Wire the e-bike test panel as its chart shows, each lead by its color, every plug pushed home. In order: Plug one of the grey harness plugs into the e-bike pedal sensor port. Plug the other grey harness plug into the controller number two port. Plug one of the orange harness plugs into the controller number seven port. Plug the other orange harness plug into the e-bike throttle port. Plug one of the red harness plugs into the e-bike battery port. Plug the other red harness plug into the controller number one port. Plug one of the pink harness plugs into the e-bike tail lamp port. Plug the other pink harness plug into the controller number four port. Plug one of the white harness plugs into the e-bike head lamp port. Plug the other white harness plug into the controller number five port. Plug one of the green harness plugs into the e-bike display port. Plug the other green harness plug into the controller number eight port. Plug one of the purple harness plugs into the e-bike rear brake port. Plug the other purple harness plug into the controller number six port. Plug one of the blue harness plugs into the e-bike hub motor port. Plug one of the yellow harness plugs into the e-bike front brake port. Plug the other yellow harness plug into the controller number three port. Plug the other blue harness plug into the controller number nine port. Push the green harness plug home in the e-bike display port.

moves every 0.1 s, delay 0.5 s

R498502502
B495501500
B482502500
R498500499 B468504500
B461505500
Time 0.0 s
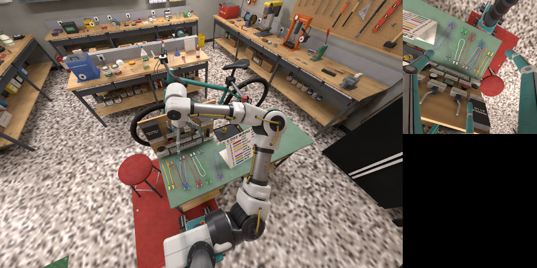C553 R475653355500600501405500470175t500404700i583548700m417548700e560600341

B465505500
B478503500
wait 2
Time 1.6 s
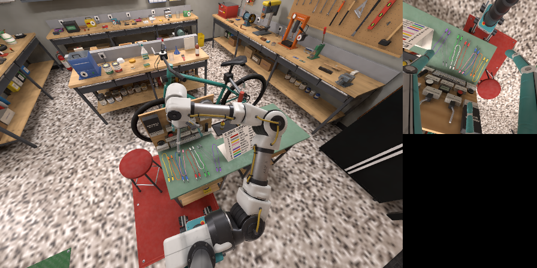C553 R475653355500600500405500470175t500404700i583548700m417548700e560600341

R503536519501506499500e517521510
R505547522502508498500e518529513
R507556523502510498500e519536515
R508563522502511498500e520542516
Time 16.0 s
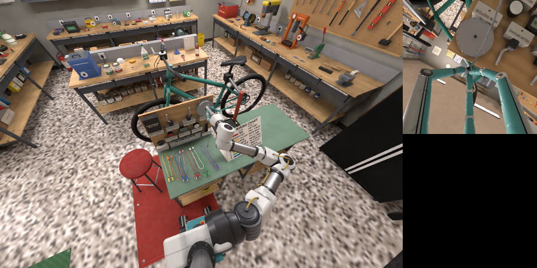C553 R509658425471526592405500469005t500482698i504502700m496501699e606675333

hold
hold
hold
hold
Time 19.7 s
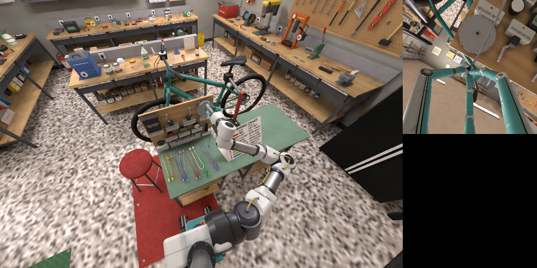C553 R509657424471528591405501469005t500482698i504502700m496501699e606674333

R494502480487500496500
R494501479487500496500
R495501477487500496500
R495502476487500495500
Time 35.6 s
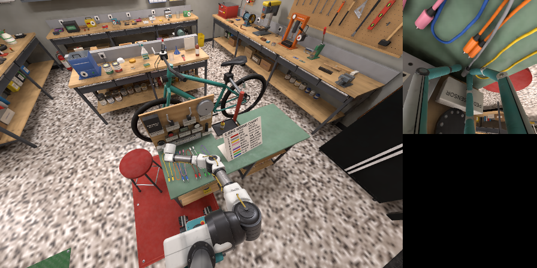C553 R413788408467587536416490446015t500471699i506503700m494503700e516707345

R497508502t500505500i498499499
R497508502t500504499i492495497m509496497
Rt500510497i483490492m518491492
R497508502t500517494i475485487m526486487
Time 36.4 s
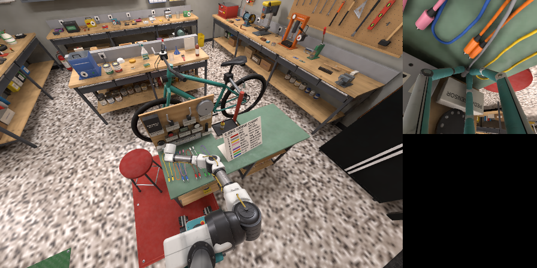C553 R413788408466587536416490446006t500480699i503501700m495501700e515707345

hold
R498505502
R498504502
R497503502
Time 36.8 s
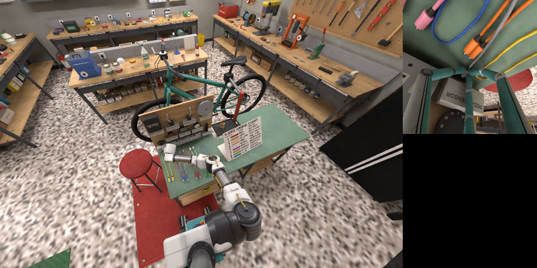C553 R413788408466587536416490446005t500481698i503501700m496501700e515707345

R497502502
R497501501
R498500501500501500500t500514495i477487488m523489488
R498498498500502500500t500511497i481489491m520491491
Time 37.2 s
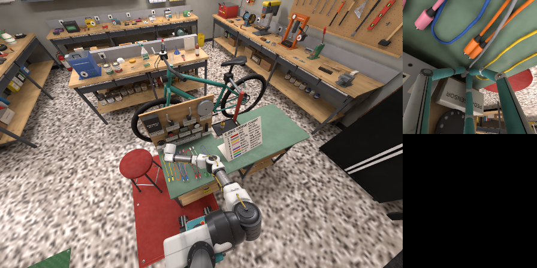C553 R413788408466587536416490446005t500481698i503501700m496501700e515707345

R498496494500504501500
R495493490500506501500
R493491490500507502500
R490490491500507502500
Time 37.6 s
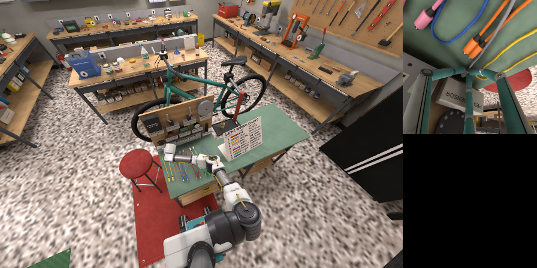C553 R414787407467587536416490447005t500481698i503501700m496501700e516707345

R488490493500507502500
R487490495500507502500
R487491496500506502500
R490495498
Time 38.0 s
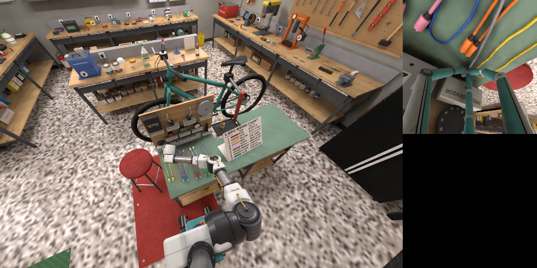C553 R413785404467587538413489452005t500481698i503501700m496500700e517708345

hold
R497502501500501500500
hold
hold
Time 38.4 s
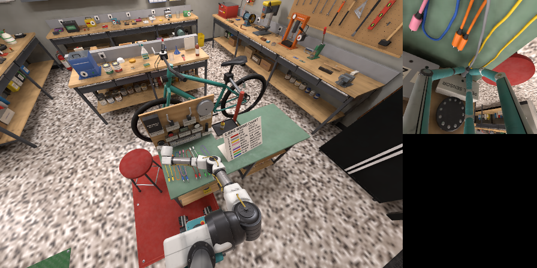C553 R410780402468586541410486459005t500481698i503501700m496500700e516708344

hold
R497504505498498498500
R496504508496496497500
R495503509
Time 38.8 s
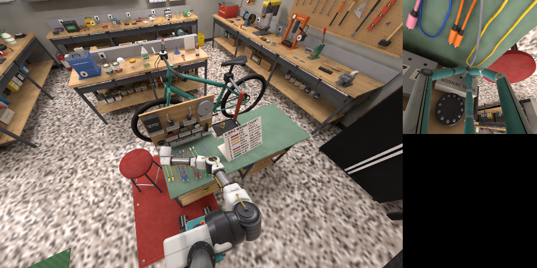C553 R409779402468585542409486460005t500481698i503501700m496500700e515708344

R495503509e504492506
R495502508499499499500
R495502509
R495503508
R495503509t500514496i478488489m522489489
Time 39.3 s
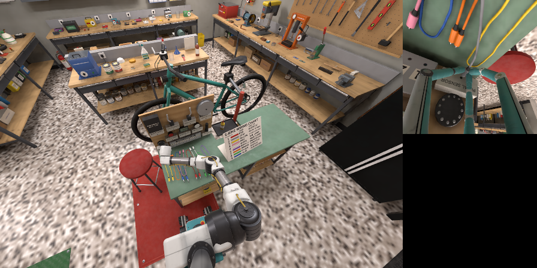C553 R409780403469587539410486459005t500481698i503501700m496500700e513707344

R495502508t500516495i475487487m524488488
Rt500518494i472486485m525487486
R496502505
R497502503
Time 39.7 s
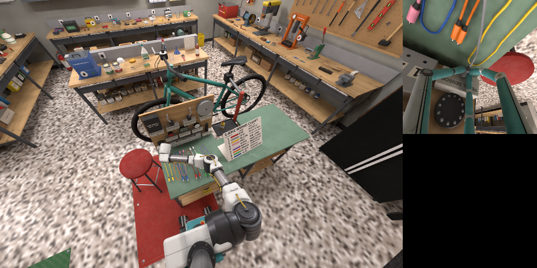C553 R408780405469588537410487458005t500481698i504501700m496500700e511705345

Rt500517495
Rm525487487
hold
hold
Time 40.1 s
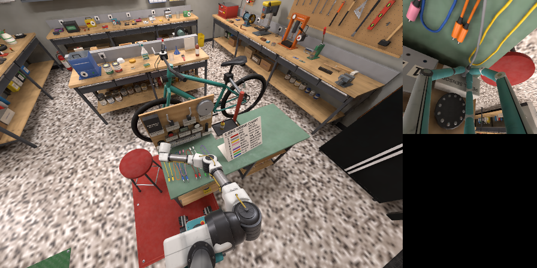C553 R407780406470588537410487458004t500481698i505501700m497500699e510704345

hold
Rt500493500i501502499m497503500
hold
Rt500493500
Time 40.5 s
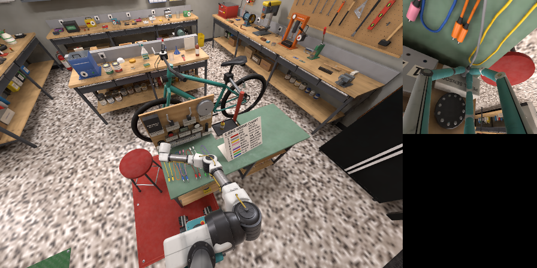C553 R408780405469588537410487458004t500481698i504501700m497500699e510705345

hold
Rt500499501
hold
hold
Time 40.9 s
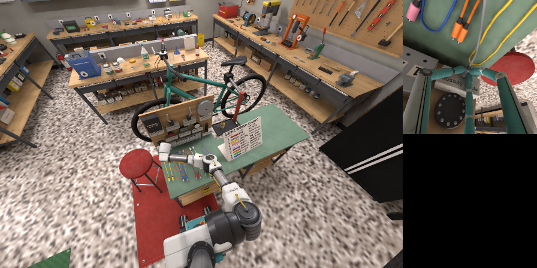C553 R408780406469588537410487458011t500476698i506502700m495502700e510704345

R497503502
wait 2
R498505500501501501500
R499506498502501502500
R500506498
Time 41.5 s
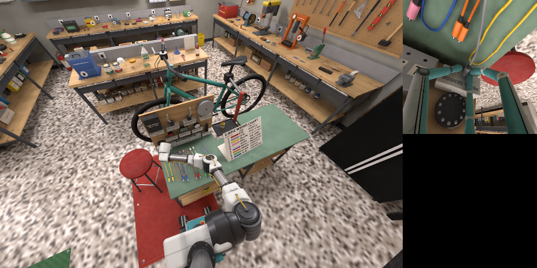C553 R408780406469587537410487458014t500473699i506503700m494503700e510704344

hold
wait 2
R498504502500500499500t500502501i497499500m503499500
R498504502500501499500t500504501i496498500m504498500
Rt500505500
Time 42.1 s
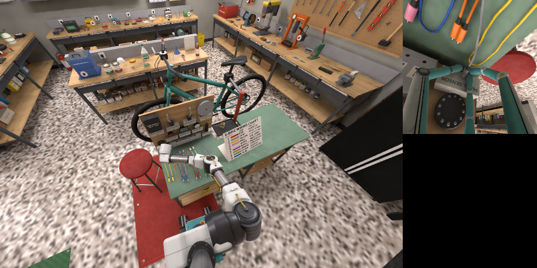C553 R408780405468586539410486458014t500473699i506503700m494503700e512706344

Rt500506499
Rt500506500
Rt500506498i491496496m509495496
Rt500516494i477487488m523487488
Rt500526489i465480479m535480479
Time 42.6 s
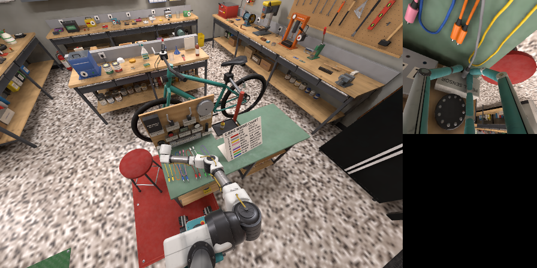C553 R408781405469586540410486459010t500476700i505502700m495502700e512706344

Rt500529488i462479476m538478476
Rt500527489
R497501501
R496500501
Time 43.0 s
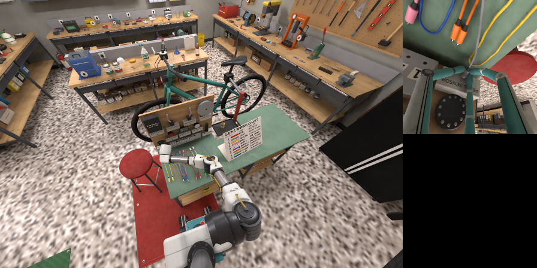C553 R408781405469586540410486459007t500480699i504502700m495502700e512706344

hold
R496501502
R497502503
hold
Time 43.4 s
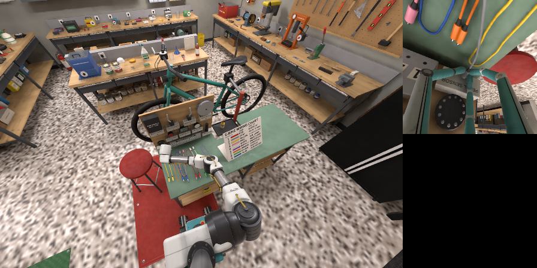C553 R408781405469586540410486459004t500483698i503502700m496502700e512706344

hold
hold
hold
R496503505
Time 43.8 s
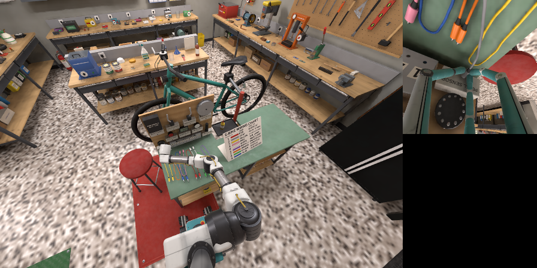C553 R408780405469586540410486459004t500483698i503502699m496502700e512706344

R496503507
R495503509
R494502511
R494502512
R493502513m536479477
hold
Rm534479478
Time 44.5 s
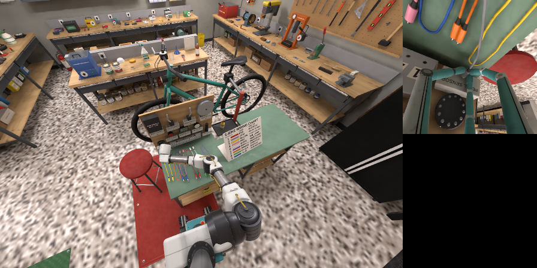C553 R407780406469587539410486459004t500482697i504501700m497502699e511706344

R495502508
R496501506501499500500
R496502504
R497502502
